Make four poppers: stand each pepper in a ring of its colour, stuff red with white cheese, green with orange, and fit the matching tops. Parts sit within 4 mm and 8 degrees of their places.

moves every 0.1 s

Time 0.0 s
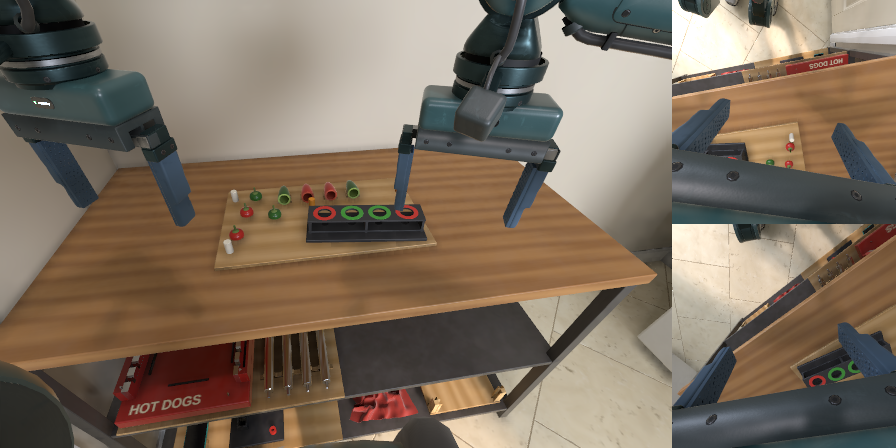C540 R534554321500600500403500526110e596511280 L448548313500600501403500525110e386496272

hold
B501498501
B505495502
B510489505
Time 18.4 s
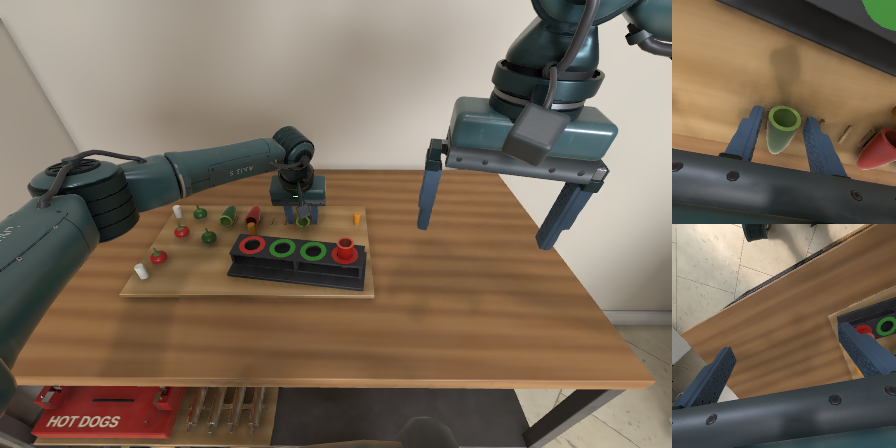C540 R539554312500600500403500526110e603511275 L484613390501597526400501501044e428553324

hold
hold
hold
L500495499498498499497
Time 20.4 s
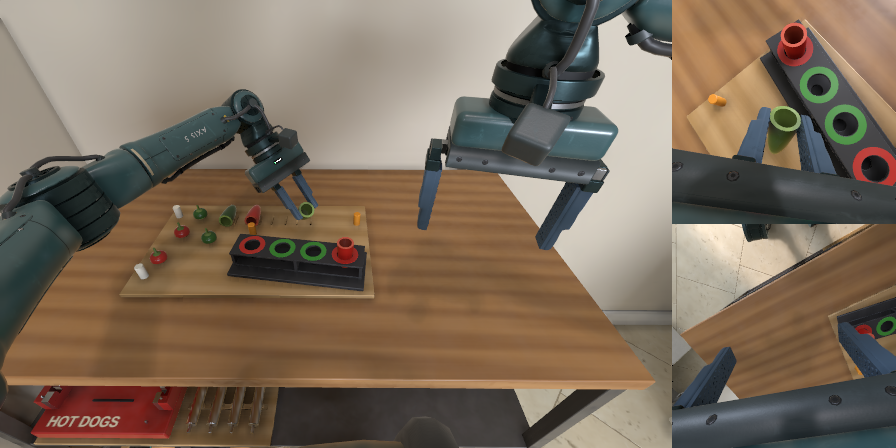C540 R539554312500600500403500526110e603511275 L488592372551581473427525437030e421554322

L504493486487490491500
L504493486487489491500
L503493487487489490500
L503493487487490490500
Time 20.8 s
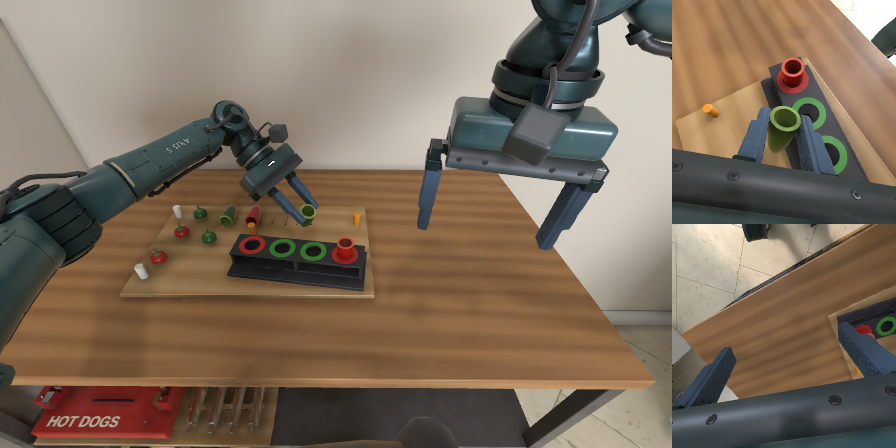C540 R539554312500600500403500526110e603511275 L489589366566568467440520423030e416558319

L504493487487490490500
L504493487487489490500
L503494487487489491500
L503495488487490491500
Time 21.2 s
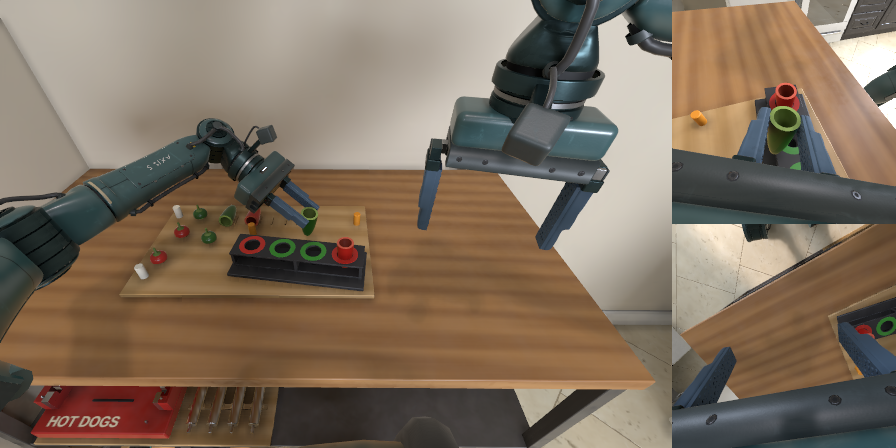C540 R539554312500600500403500526110e603511275 L491587360579552467455512412030e409562314

L503496488487490490500e483508486
L503498489488490491500
L502501491490491492500
L502502494493494494500
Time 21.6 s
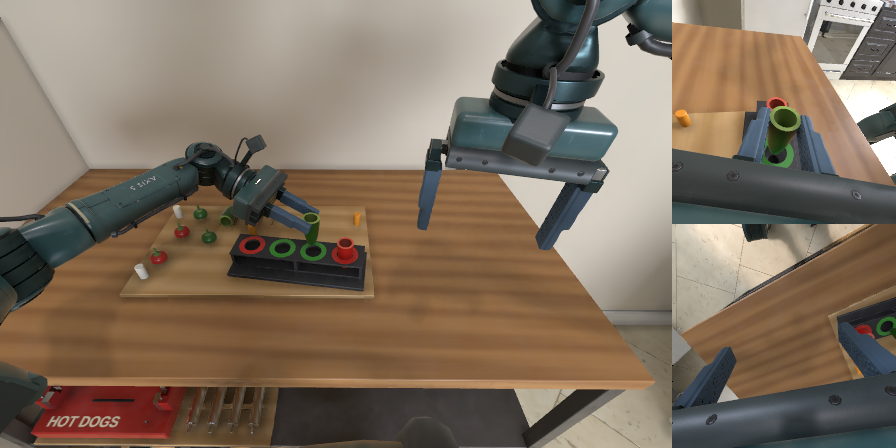C540 R539554312500600500403500526110e603511275 L492586356588536470468501405030e403566309

hold
hold
hold
L500508500
L500517500
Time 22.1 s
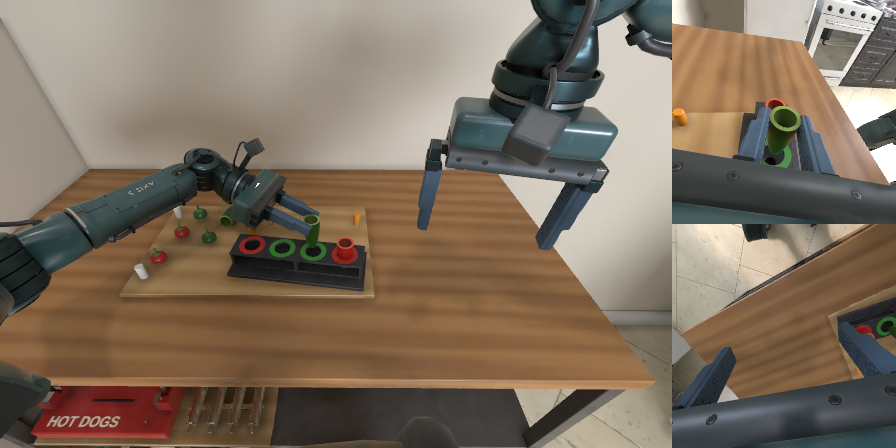C540 R539554312500600500403500526110e603511275 L492587356589535471469501405030e402567308

L501522499
L501521500
L500519500
L499516500
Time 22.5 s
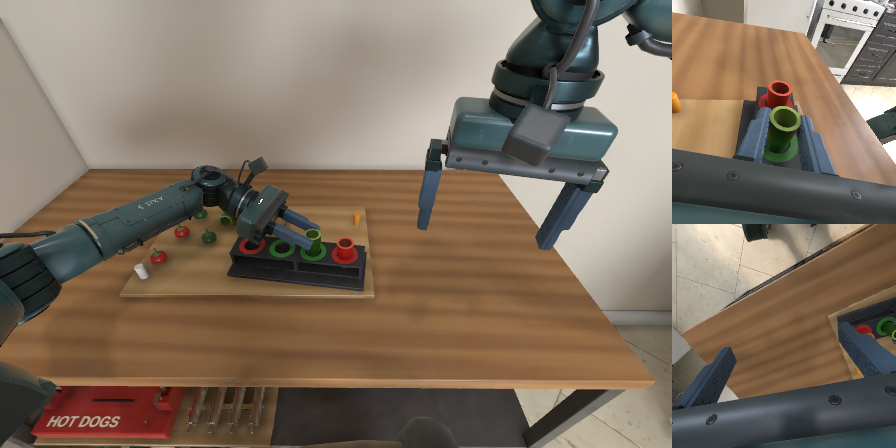C540 R539554312500600500403500526110e603511275 L492596356589534471468500405030e404571307

L500510500
L500504499500500501500
hold
hold
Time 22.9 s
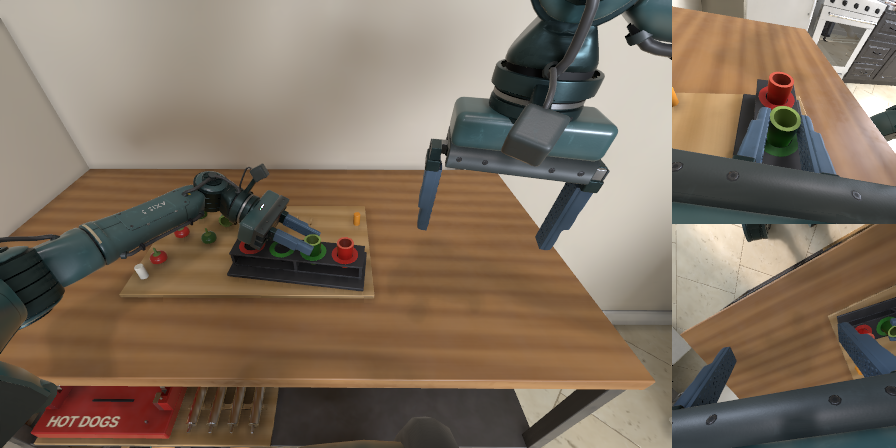C540 R539554312500600500403500526110e603511275 L492598356589535471469500405030e404571307

L500500500500500500514
hold
hold
hold
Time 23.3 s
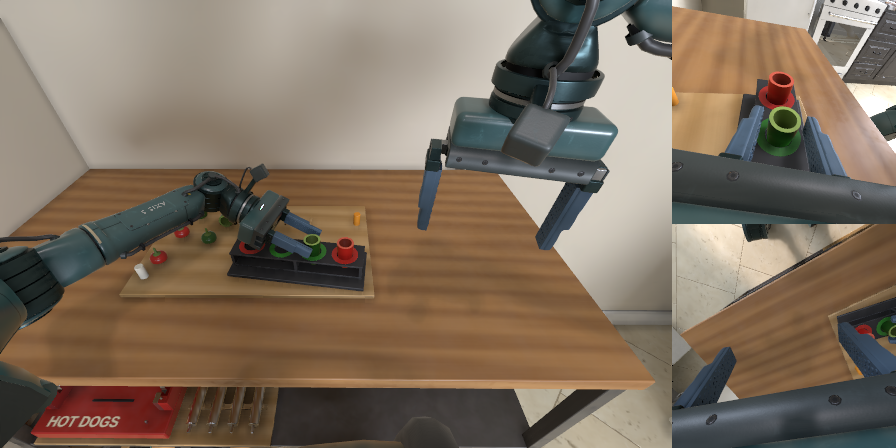C540 R539554312500600500403500526110e603511275 L492598356589535471469500405044e404571307

L500498500
L500489501504503503500
L500478501508507506500
L500470501511509508500
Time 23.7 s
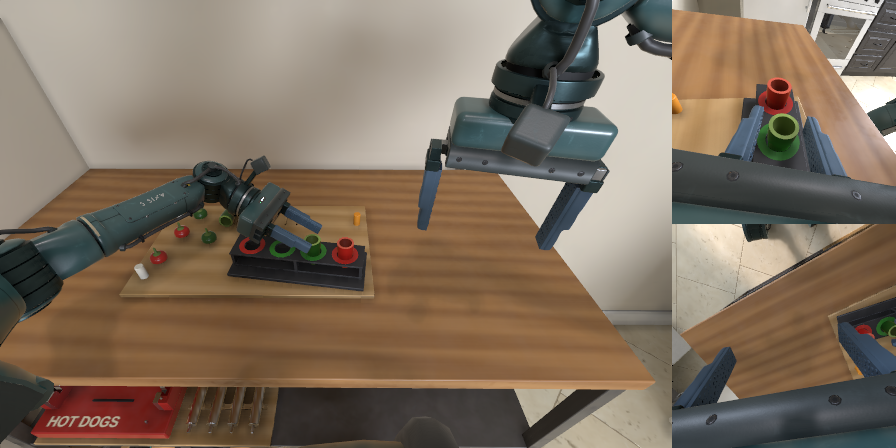C540 R539554312500600500403500526110e603511275 L492594356586540469464504407044e404569309

L499469501512510509500
L497471503513511509500
L494476504513511509500
L491481506513511509500
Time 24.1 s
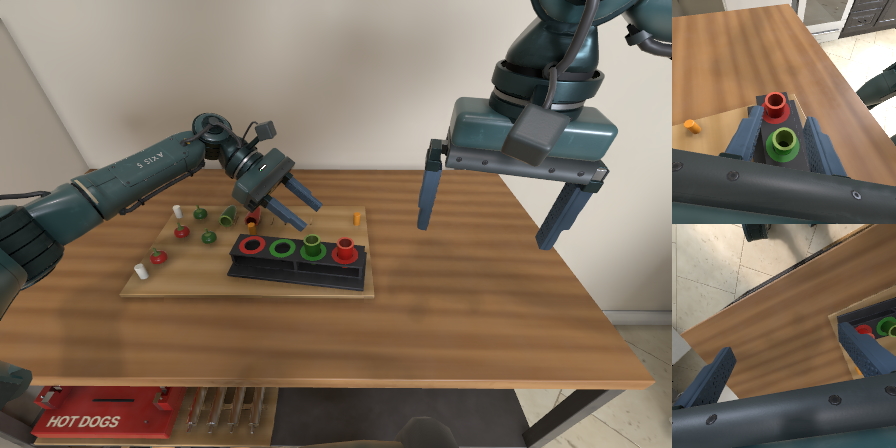C540 R539554312500600500403500526110e603511275 L491583357575557466450515415044e406560313

L488486507512511510500
L485491509512511510500
L483496511513511509500
L479502513513511509500
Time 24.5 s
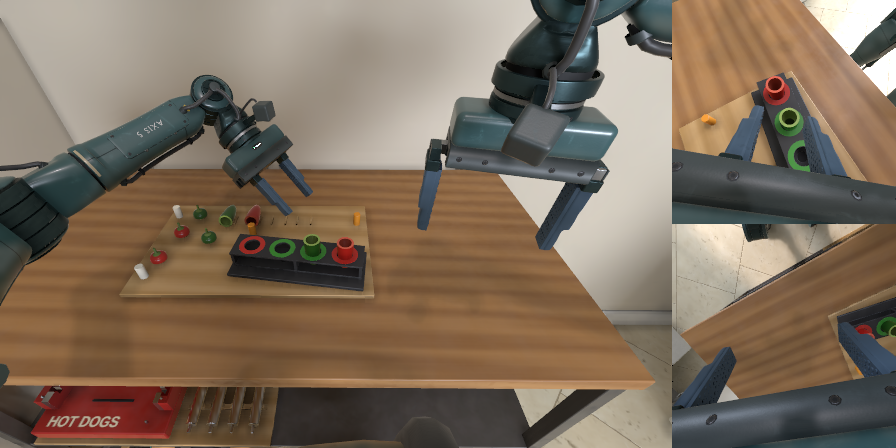C540 R539554312500600500403500526110e603511275 L486578360563571467437521425044e409554317

L477506514513510510500
L474510516513510510500
L473512517513511510500
L472514517513511510500
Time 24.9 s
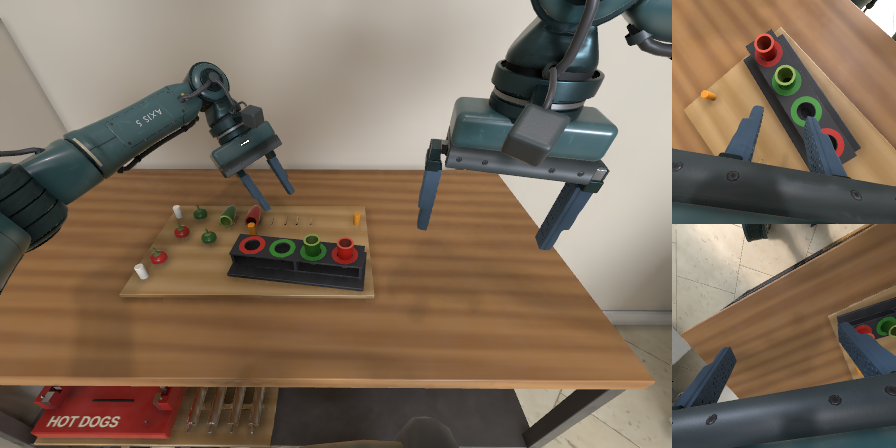C540 R539554312500600500403500526110e603511275 L474582367546585475422525442044e410550318

L473513517513511510500
L472513517513511510500
L472513517513511510500
L472514517513510510500
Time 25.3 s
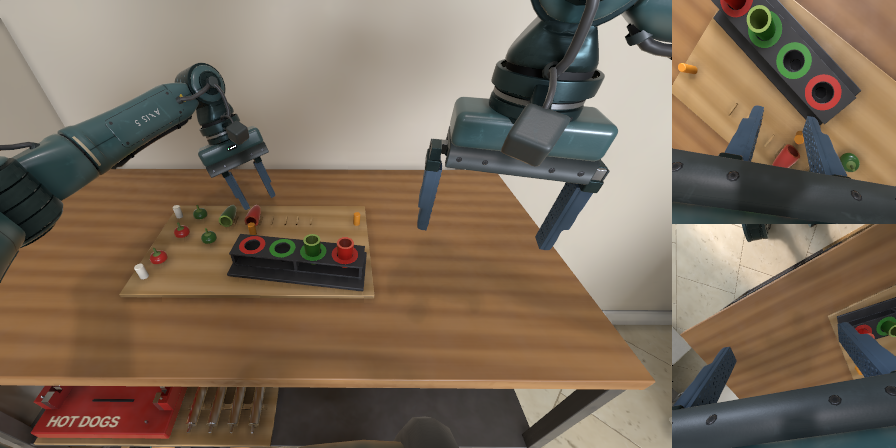C540 R539554312500600500403500526110e603511275 L465587374532593484412523458044e409549317

L472514517513510509500
L472513516513511509500
L472513516513511510500
L473513516513511510500
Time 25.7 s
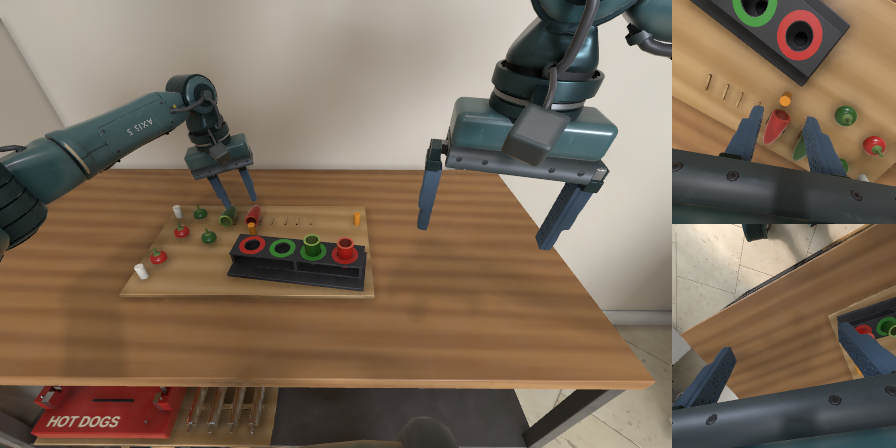C540 R539554312500600500403500526110e603511275 L452593382517599501404516478044e406548315

L473514516513510510500e489498493
L474515516513510510500
L476514515513510509500
L482514511511509508500
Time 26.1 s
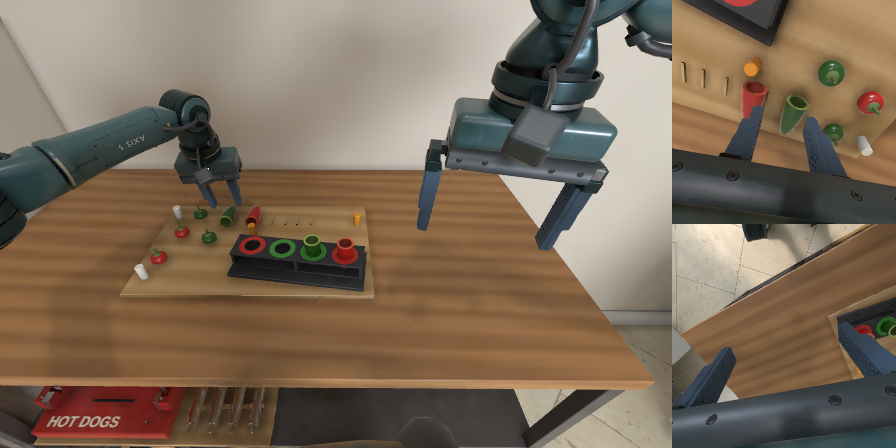C540 R539554312500600500403500526110e603511275 L443598388506599516401507493044e401549313

L488511507508507506500
L494507503504504503500
L498503501502501501500
hold
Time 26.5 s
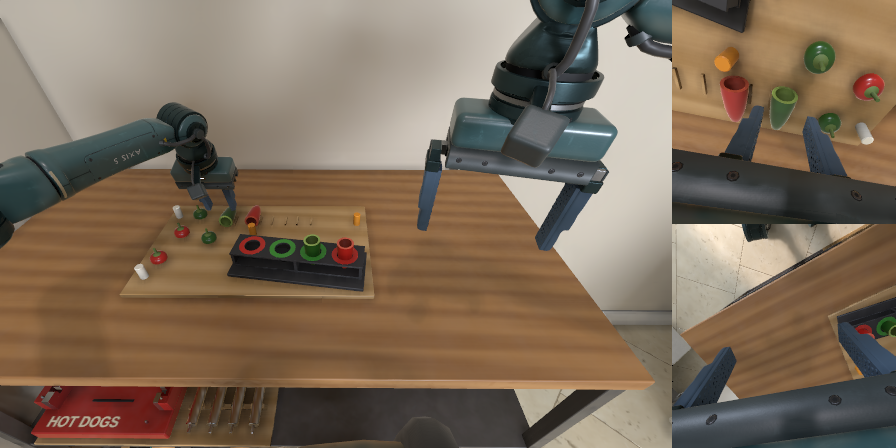C540 R539554312500600500403500526110e603511275 L438602391501597526400500501044e399550311

hold
L501507500
L502515501
L501520501
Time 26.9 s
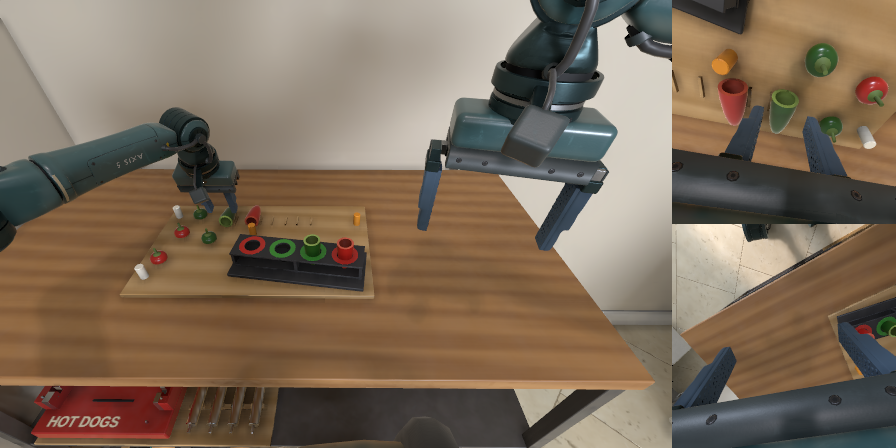C540 R539554312500600500403500526110e603511275 L439605391500597526400500501044e399551311

L500519500
L500516499
L501512500
L500507500
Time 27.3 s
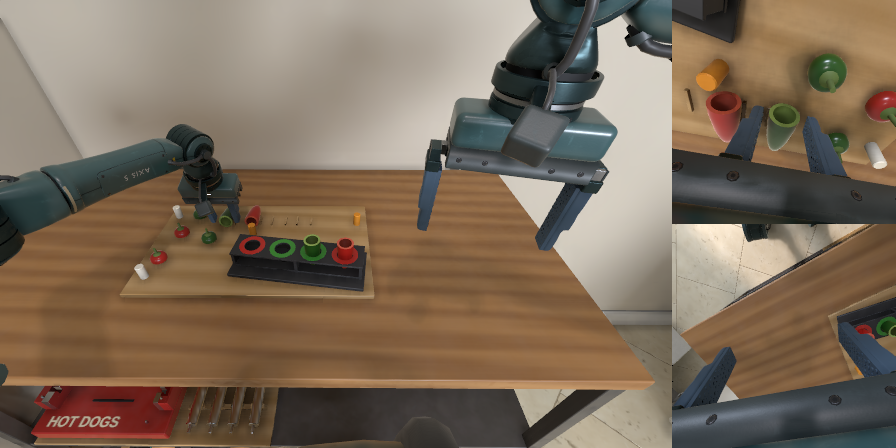C540 R539554312500600500403500526110e603511275 L439612391501597526400500501044e400553311

hold
hold
hold
L500500500500499500485
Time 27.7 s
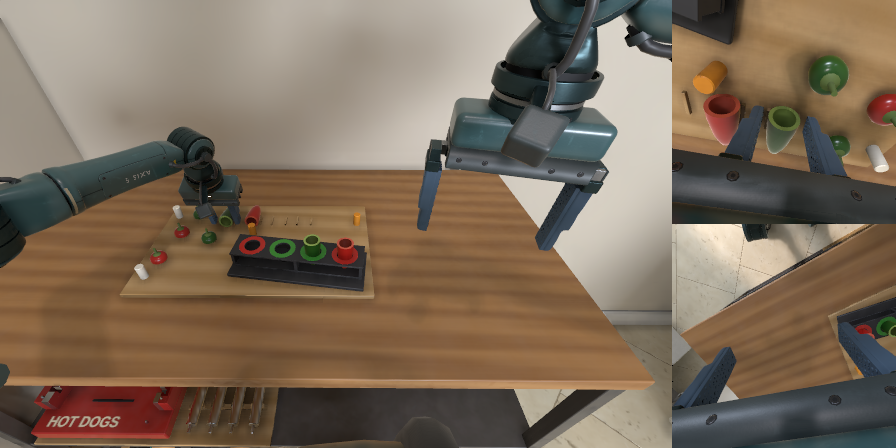C540 R539554312500600500403500526110e603511275 L439613391501597526400500501044e400553311

hold
L500500500500500500500
hold
L501499500499500500500
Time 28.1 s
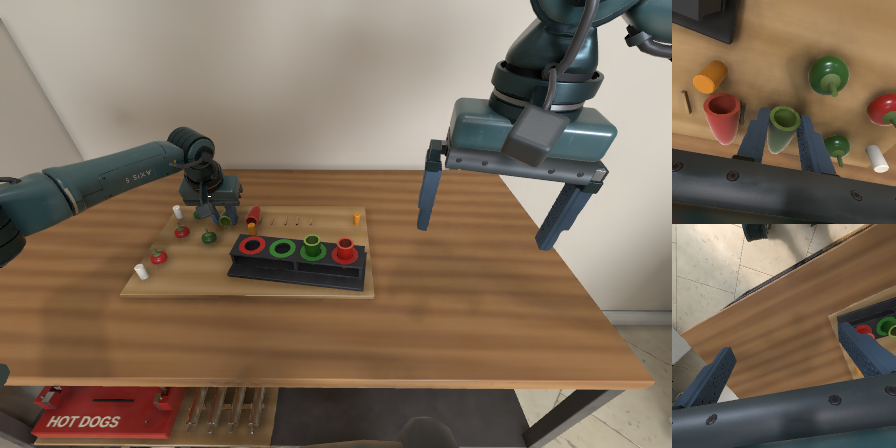C540 R539554312500600500403500526110e603511275 L439613391501597526400500500030e400554311

L502493499495496497500
L504486497491492493500
L507483495489490491500
L511484492488490491500
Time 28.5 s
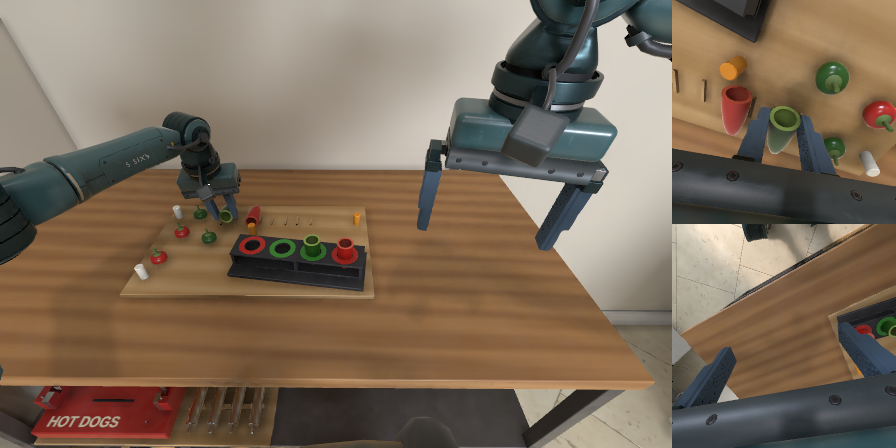C540 R539554312500600500403500526110e603511275 L441608389508599513401509489030e403552313

L513485491487490490500
L513486490487490490500
L514488488487490491500
L515488488487489491500
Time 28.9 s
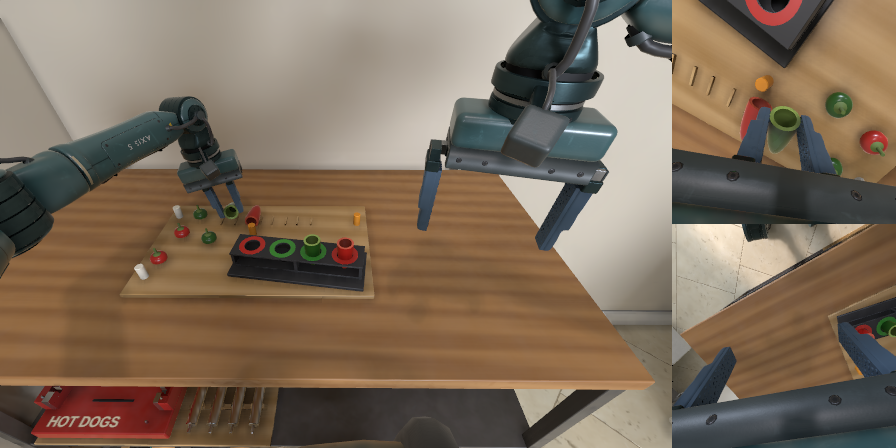C540 R539554312500600500403500526110e603511275 L446602384520598496406518473030e406551316

L516488487487489491500
L515489487488489490500
L516489487488490490500
L516490487487490490500
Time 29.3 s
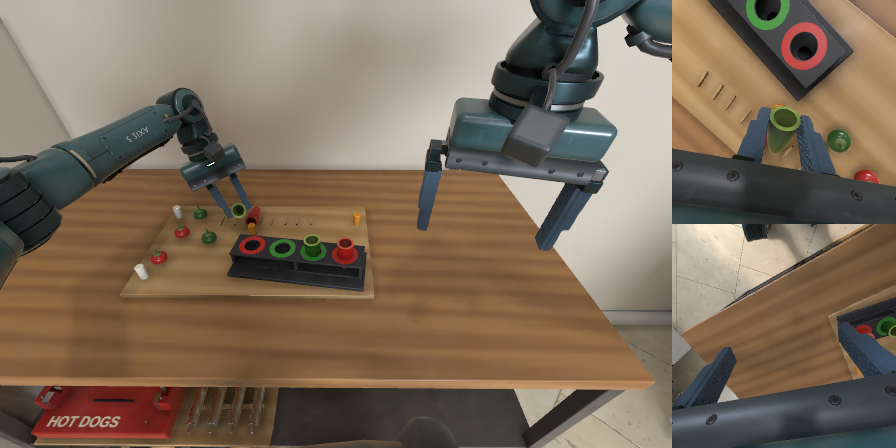C540 R539554312500600500403500526110e603511275 L453597379535592483414524455030e408551317

L517490487487490491500
L517490486487489491500
L517489486487489491500
L516489486487489490500
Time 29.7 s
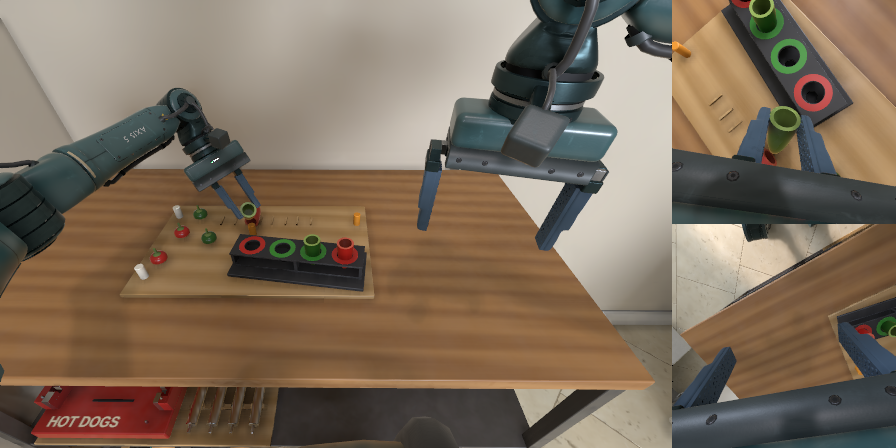C540 R539554312500600500403500526110e603511275 L459593374547584474424524440030e408553316

L516489487488490490500
L516490487488490490500
L516490487487490490500
L516490487487489491500
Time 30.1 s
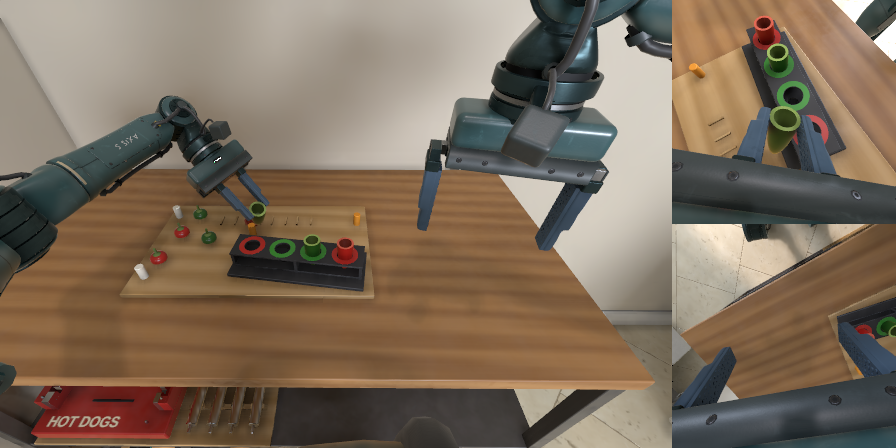C540 R539554312500600500403500526110e603511275 L465589368562571467437522426030e406556314

L516490487487489491500
L516491487487490490500
L514494488488490490500
L514495489488489490500
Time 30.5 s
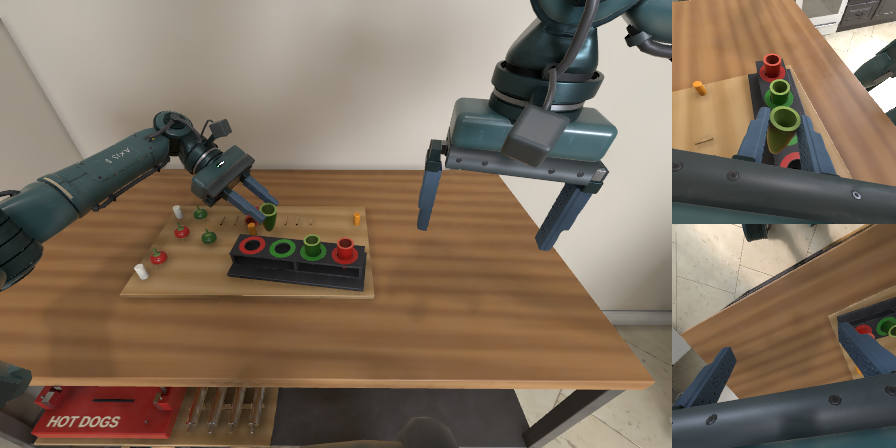C540 R539554312500600500403500526110e603511275 L472585362577554466453513413030e402559311

L512497490487489491500
L511499491487490491500
L508504493489491492500
L505507496492493493500
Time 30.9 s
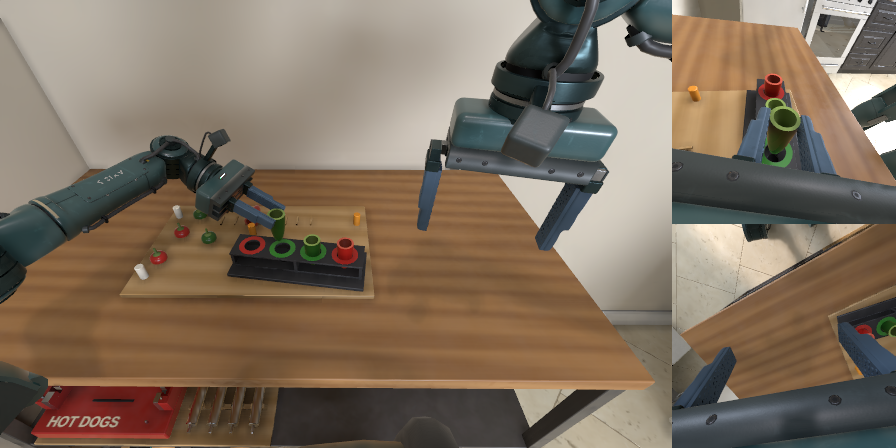C540 R539554312500600500403500526110e603511275 L476585359586540469465503406030e398563306

L502505498495496496500
L500502500498498498500
L500500500
hold
L500501500
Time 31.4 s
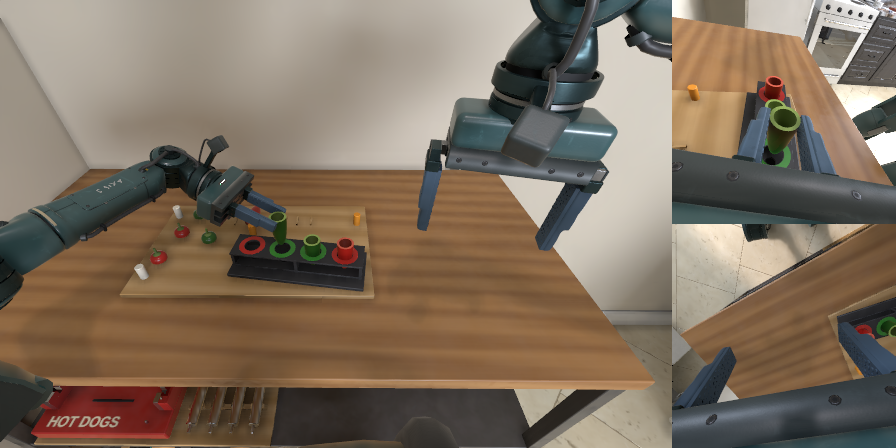C540 R539554312500600500403500526110e603511275 L476586358589534471469500405030e397565304

L501508500
L501517499
L501522499
L500521499
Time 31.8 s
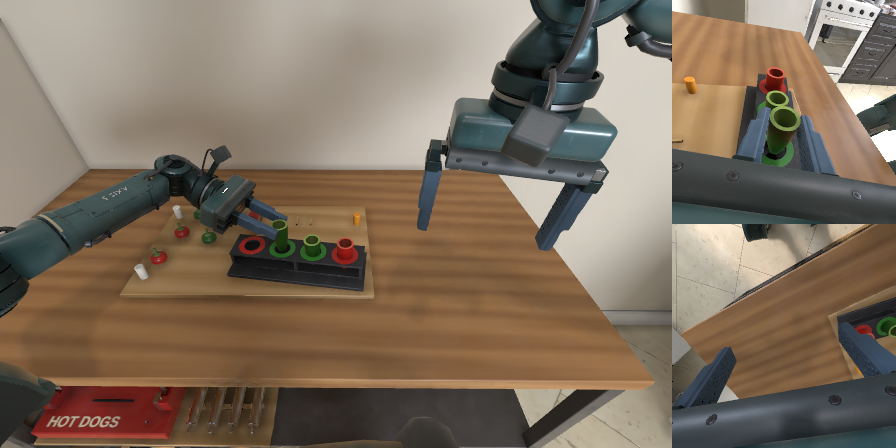C540 R539554312500600500403500526110e603511275 L477592358589534471469500405030e398567304

L500519500
L500517500500500501500e502502501
L500510500
hold
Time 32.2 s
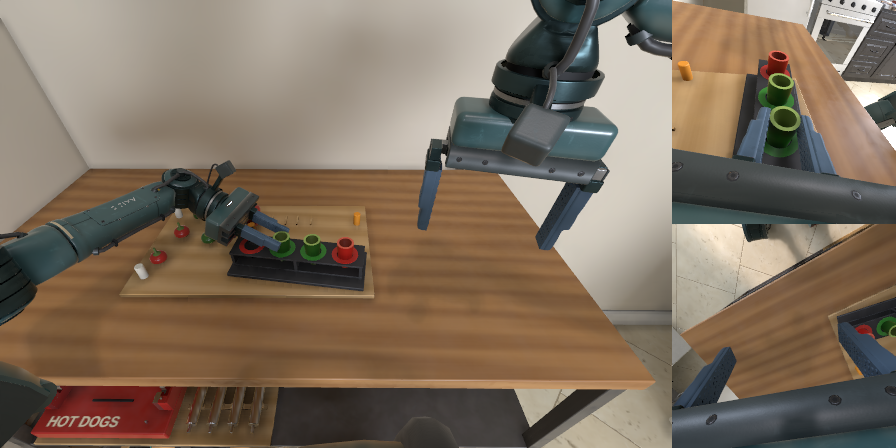C540 R539554312500600500403500526110e603511275 L477598358589535470469500405030e399568305

hold
hold
L500500500500500500514
hold
hold
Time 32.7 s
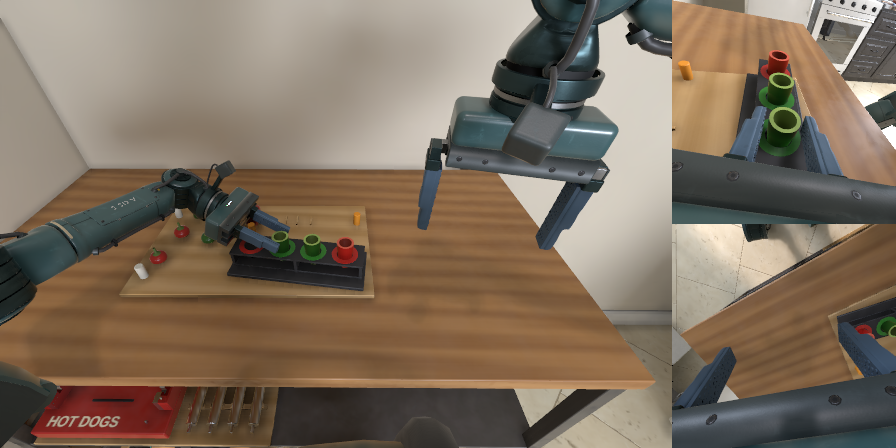C540 R539554312500600500403500526110e603511275 L477598358589535471469500405043e399568305

hold
L500495500503502502500
L500487500507506505500
L500480501510509507500
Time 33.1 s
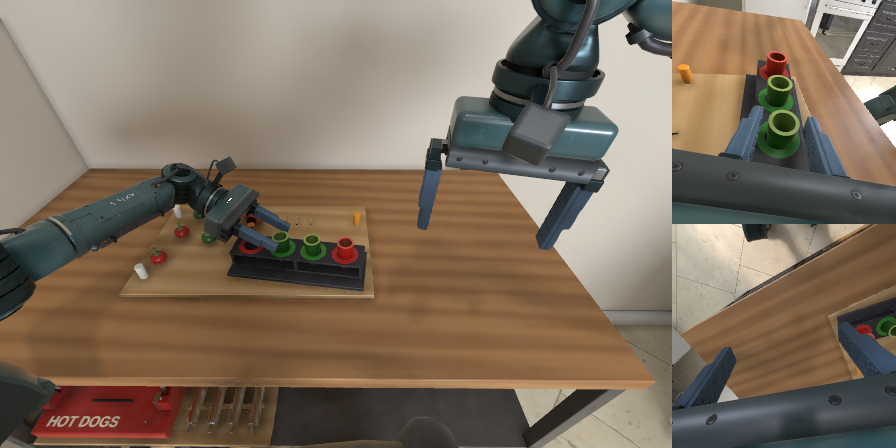C540 R539554312500600500403500526110e603511275 L477596358587539469465503406044e399567305

L500478501512510508500
L499480502512510509500
L498482503513511509500
L498484505513511509500
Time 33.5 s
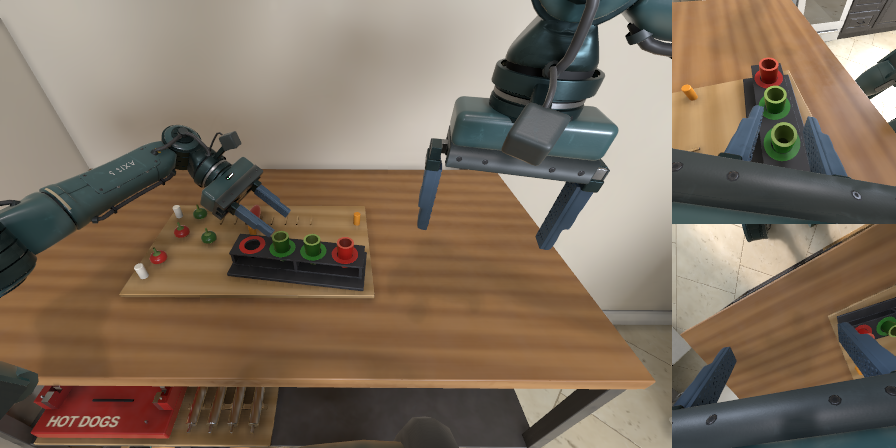C540 R539554312500600500403500526110e603511275 L476589359578553466453513412044e400560309

L497487506513511509500
L495490507512511510500
L494493508512511510500
L493495510513510509500
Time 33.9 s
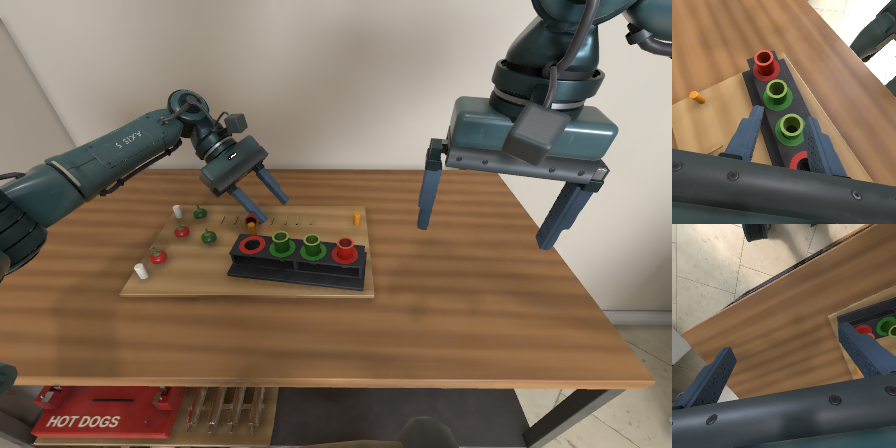C540 R539554312500600500403500526110e603511275 L474583362562571467436522426044e404555313

L492499511513510509500
L490501512513511509500
L490504513513511509500
L489507514513511510500
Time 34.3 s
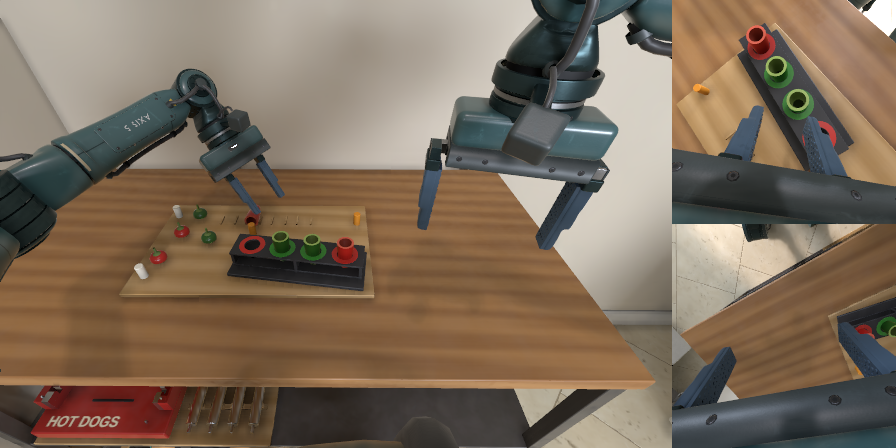C540 R539554312500600500403500526110e603511275 L471583367548584474423526441044e407551316

L488510515513510510500
L487510517513510510500
L487512517513511509500
L487512517513511509500
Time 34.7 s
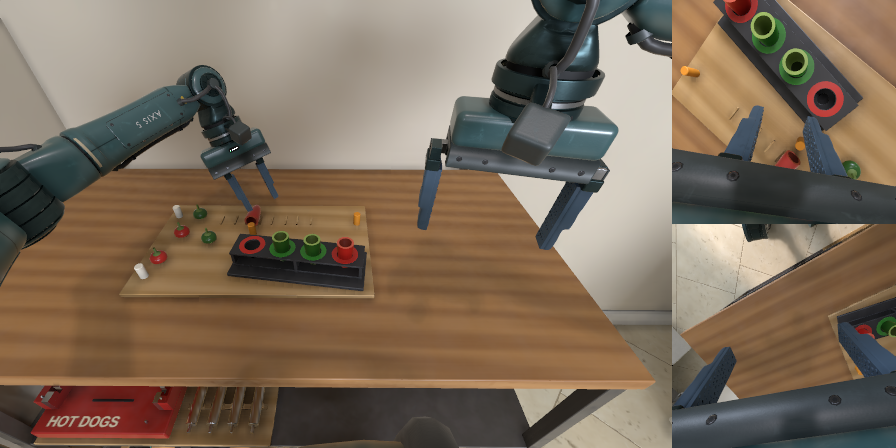C540 R539554312500600500403500526110e603511275 L466587373534592483414524456044e409549318

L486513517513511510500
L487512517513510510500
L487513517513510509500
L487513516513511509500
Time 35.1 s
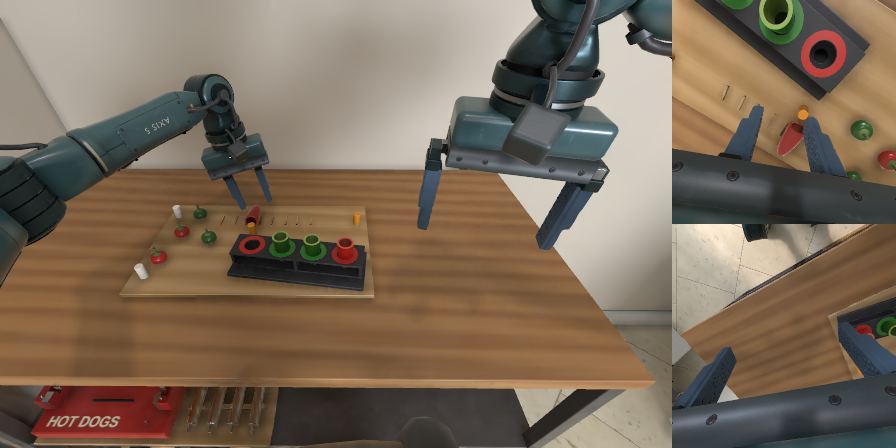C540 R539554312500600500403500526110e603511275 L460593381519598499405518476044e410549318

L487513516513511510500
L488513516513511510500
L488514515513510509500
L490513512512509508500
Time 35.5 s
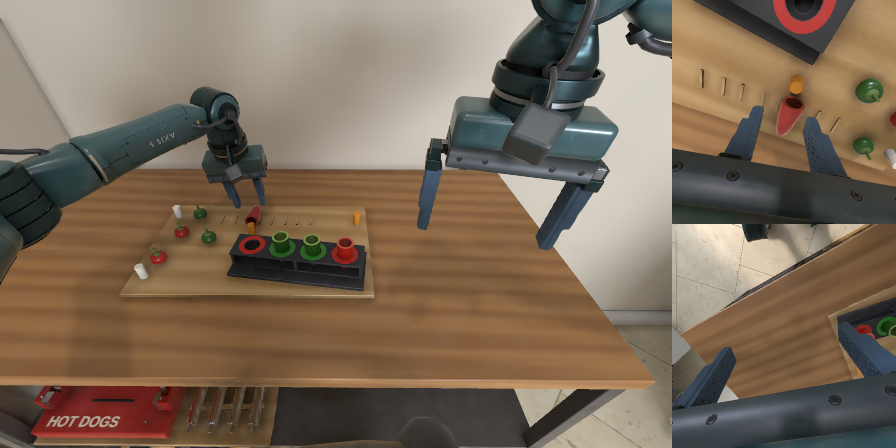C540 R539554312500600500403500526110e603511275 L455598388507599515400508494044e408550317

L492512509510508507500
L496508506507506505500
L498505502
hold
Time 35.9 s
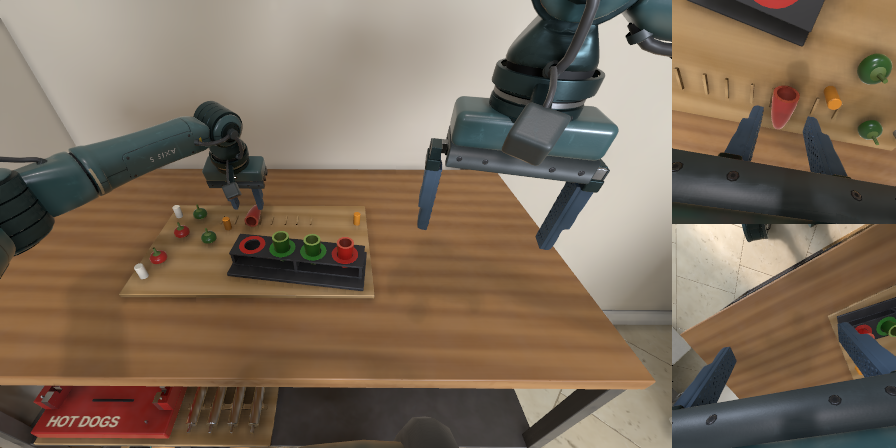C540 R539554312500600500403500526110e603511275 L453602391501597526400501502044e407551316

L500500500
hold
L501504500
L501512500
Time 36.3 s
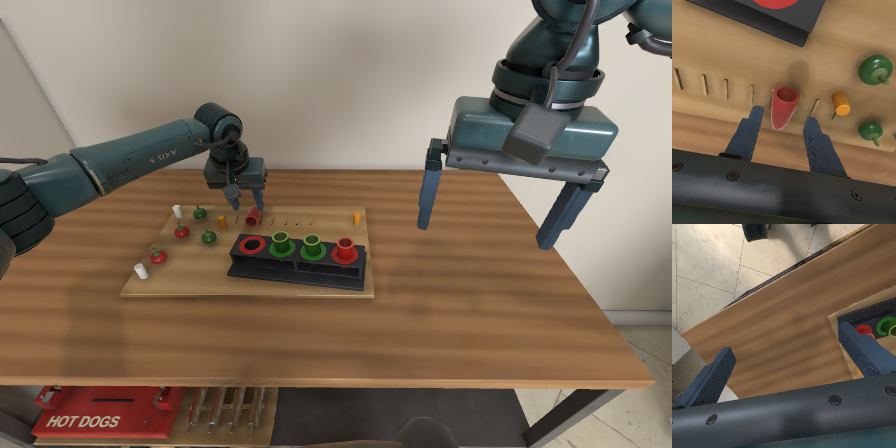C540 R539554312500600500403500526110e603511275 L453603391501597525400501502044e407551316

L501518501500500501500
L500519501
L500517500
L500515499
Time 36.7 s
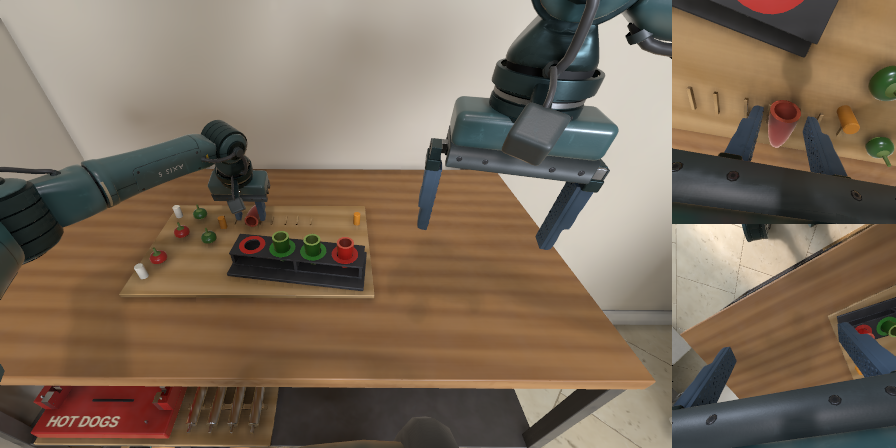C540 R539554312500600500403500526110e603511275 L454610391501597525400500502044e408554316

L500510500
hold
hold
hold
L500500500500500500485
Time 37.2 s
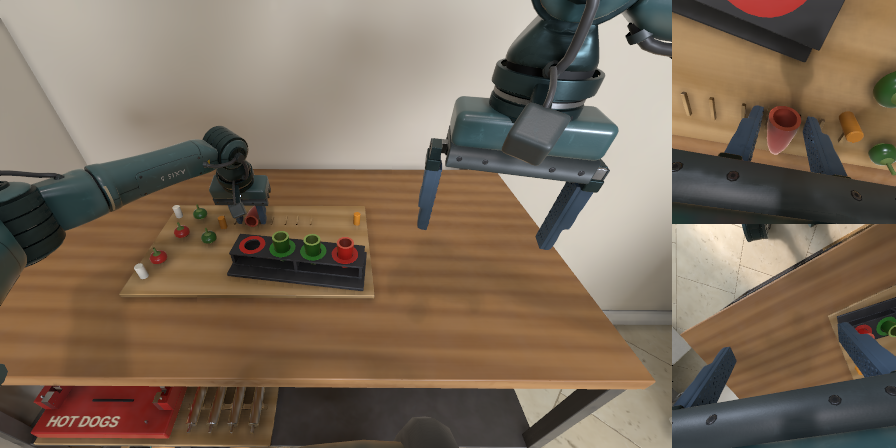C540 R539554312500600500403500526110e603511275 L454613391501597525400500502044e408555316

hold
hold
hold
L500495499498498498497
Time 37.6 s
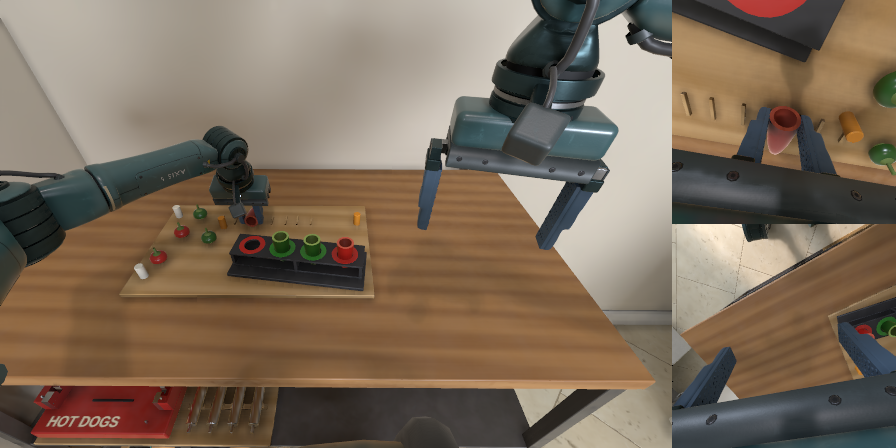C540 R539554312500600500403500526110e603511275 L454613391501597525400500502030e408555316

L501485498494495495500
L502479496490492492500
L503480493488490491500
L503483491487489491500
